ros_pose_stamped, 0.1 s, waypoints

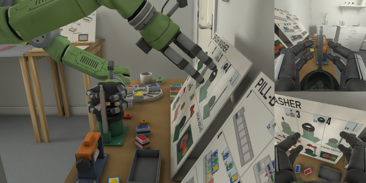R 661 -109 1036, 68 21 -71, 29 -96 0, 94, tips 18 -55 146, 18 55 146, -18 55 146, -18 -55 146. L 427 -51 916, 2 -100 1, -100 -2 0, 34, tips 18 25 147, 18 -25 146, -18 -25 146, -18 25 146. Base. Camera 611 -721 1197, -13 93 -34, 99 12 -5
right_pose: {position: {x: 0.6613, y: -0.1089, z: 1.0363}, orientation: {x: -0.914, y: -0.137, z: -0.379, w: 0.057}}
right_gripper: {position: 0.0939}
right_thumb: {thumb_x: 0.0184, thumb_y: -0.0551, thumb_z: 0.1465}
right_index: {index_x: 0.0184, index_y: 0.0549, index_z: 0.1465}
right_middle: {middle_x: -0.0184, middle_y: 0.0551, middle_z: 0.1465}
right_ring: {ring_x: -0.0184, ring_y: -0.0548, ring_z: 0.1465}
left_pose: {position: {x: 0.4270, y: -0.0510, z: 0.9164}, orientation: {x: 0.502, y: -0.493, z: 0.508, w: 0.497}}
left_gripper: {position: 0.0340}
left_thumb: {thumb_x: 0.0182, thumb_y: 0.0251, thumb_z: 0.1468}
left_index: {index_x: 0.0184, index_y: -0.0249, index_z: 0.1464}
left_middle: {middle_x: -0.0184, middle_y: -0.0247, middle_z: 0.1463}
left_ring: {ring_x: -0.0184, ring_y: 0.0249, ring_z: 0.1463}
base: {forward: 0.0000, left: 0.0000, turn_left: 0.000}

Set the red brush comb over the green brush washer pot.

right_pose: {position: {x: 0.6614, y: -0.1092, z: 1.0362}, orientation: {x: -0.912, y: -0.137, z: -0.382, w: 0.059}}
right_thumb: {thumb_x: 0.0184, thumb_y: -0.0553, thumb_z: 0.1464}
right_index: {index_x: 0.0184, index_y: 0.0549, index_z: 0.1464}
right_middle: {middle_x: -0.0184, middle_y: 0.0552, middle_z: 0.1464}
right_ring: {ring_x: -0.0184, ring_y: -0.0549, ring_z: 0.1464}
left_pose: {position: {x: 0.4269, y: -0.0268, z: 0.9250}, orientation: {x: 0.502, y: -0.493, z: 0.508, w: 0.497}}
left_gripper: {position: 0.0342}
left_thumb: {thumb_x: 0.0182, thumb_y: 0.0250, thumb_z: 0.1468}
left_index: {index_x: 0.0184, index_y: -0.0252, index_z: 0.1463}
left_middle: {middle_x: -0.0184, middle_y: -0.0255, middle_z: 0.1463}
left_ring: {ring_x: -0.0184, ring_y: 0.0253, ring_z: 0.1463}
base: {forward: -0.0007, left: 0.0000, turn_left: 0.000}
